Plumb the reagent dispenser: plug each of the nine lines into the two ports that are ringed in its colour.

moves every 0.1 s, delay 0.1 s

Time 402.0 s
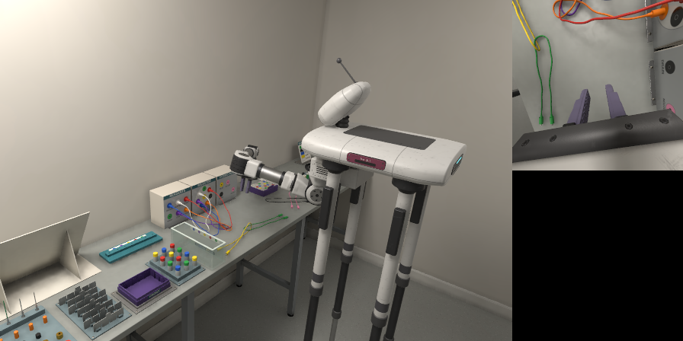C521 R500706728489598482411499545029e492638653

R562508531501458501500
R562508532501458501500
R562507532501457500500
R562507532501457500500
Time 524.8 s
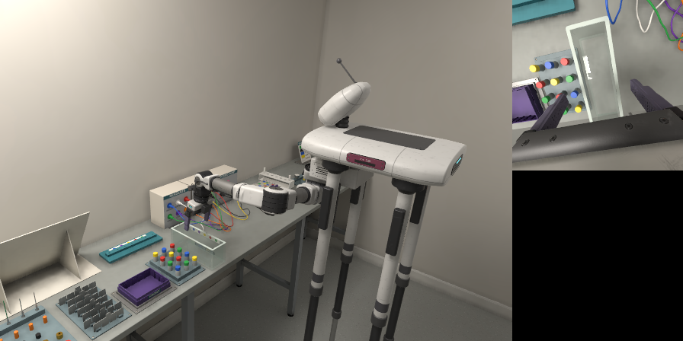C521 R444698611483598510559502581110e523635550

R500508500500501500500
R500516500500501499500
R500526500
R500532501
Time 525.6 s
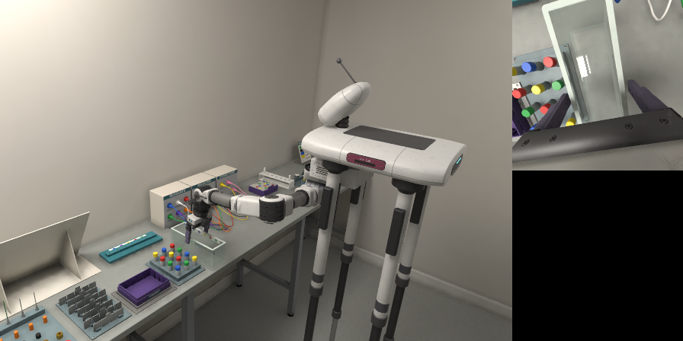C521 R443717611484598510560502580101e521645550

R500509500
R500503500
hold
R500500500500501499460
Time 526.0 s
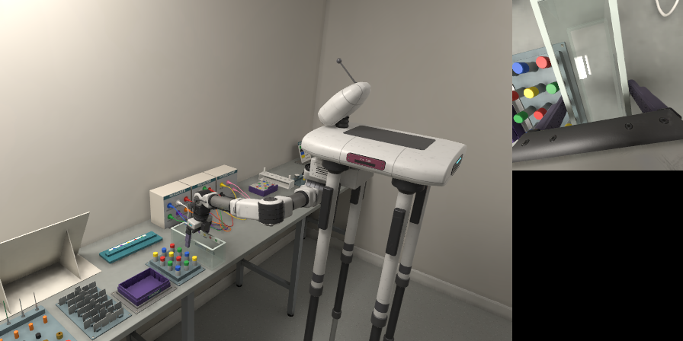C521 R443719611484598510560502580101e521646550

R500500500500501499460
R500500500500500500460
hold
hold
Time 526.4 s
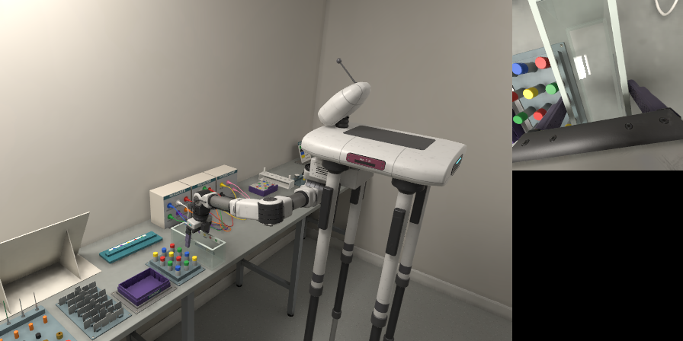C521 R443719611485598510560501580086e521646550

R500500500500500500460
R500500500500500500490
R500500500500500500490
R500500500500500500490
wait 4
R499497501
R498494502
R493492507
R487489513
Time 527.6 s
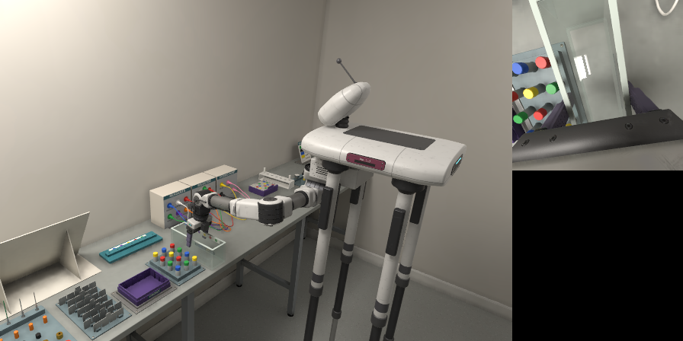C521 R443719612485598510560501580086e520646551

R483489519500499501500
R482490521500498501500
R487487522500496501500
R493488524500494500500
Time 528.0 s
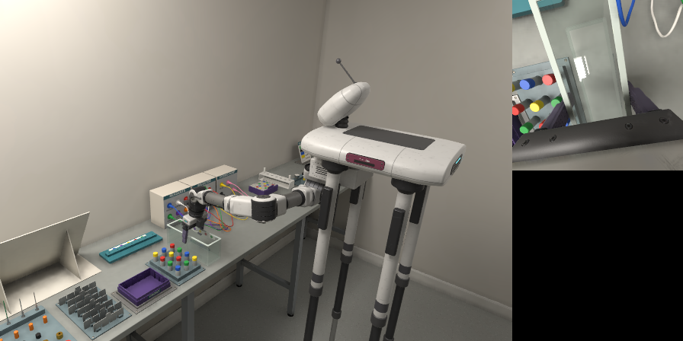C521 R435718620485598509557501582086e512646557

R499490525500492500500
R502494526500491500500
R503494524500491501500
R504493523500491501500
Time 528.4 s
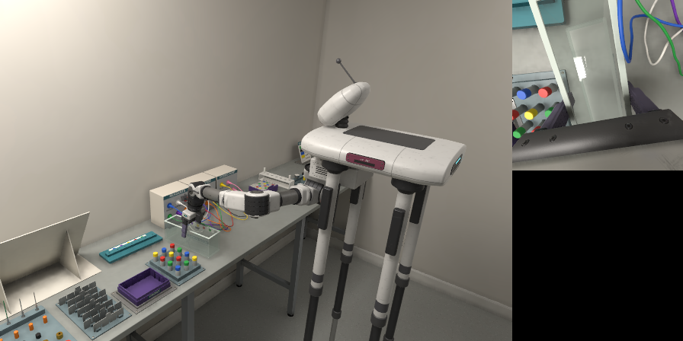C521 R434717630484598507547501588086e506644564

R504494520500492500500
R503496518500493500500
R502499512500496500500
R502501507500498500500
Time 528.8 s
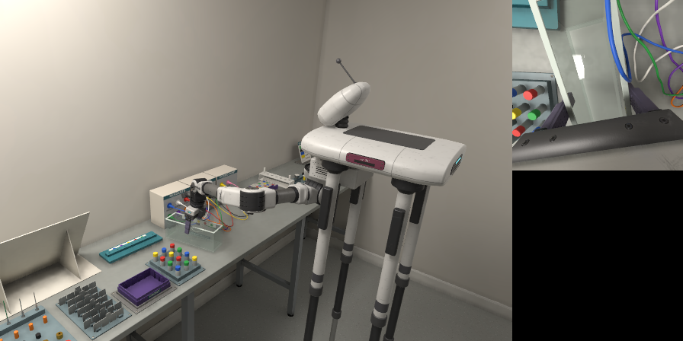C521 R435718638482598505536501593086e503644568

R502500502
R501498501
hold
hold
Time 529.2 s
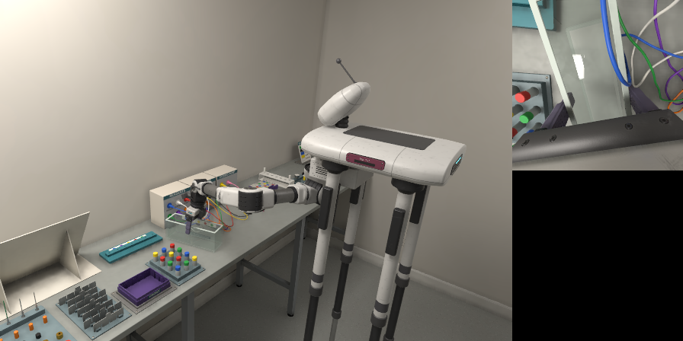C521 R435719639483598506536501593086e502645569

R501498500
R501499500
R501500500
R501501500
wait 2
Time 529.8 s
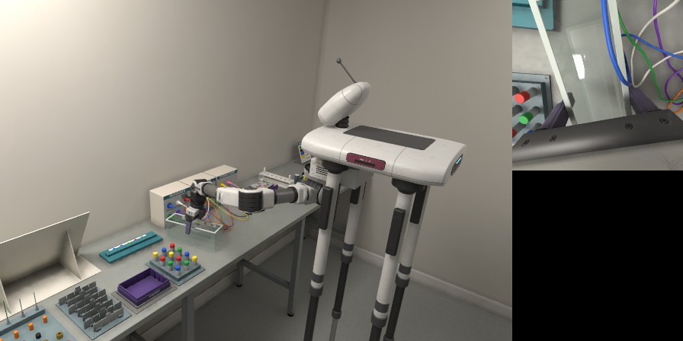C521 R435719639483598506536500593086e502645569

R501495500500500500500
hold
hold
hold
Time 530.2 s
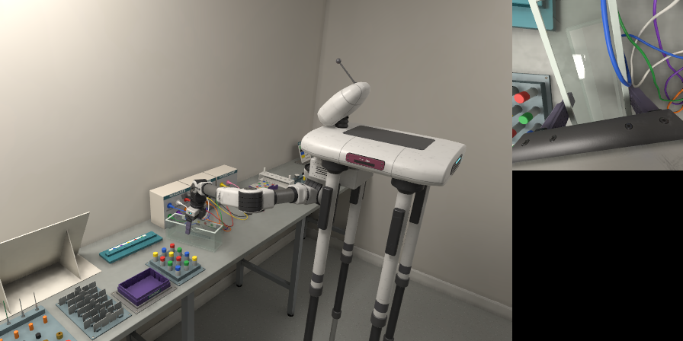C521 R435719639483598506536500593086e502645569

hold
R501494500
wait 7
R501499500500500500514
hold
hold
hold
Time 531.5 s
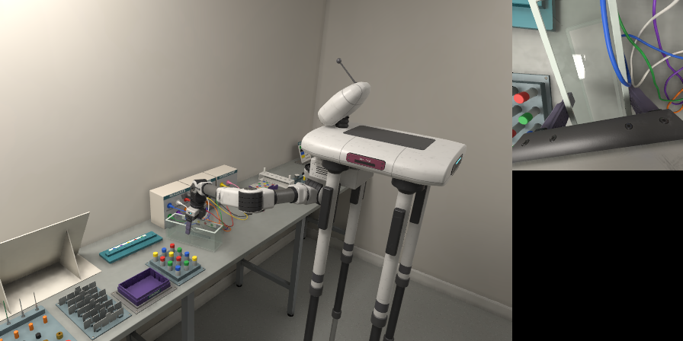C521 R435719639483598506536500593086e502645569

hold
hold
hold
hold
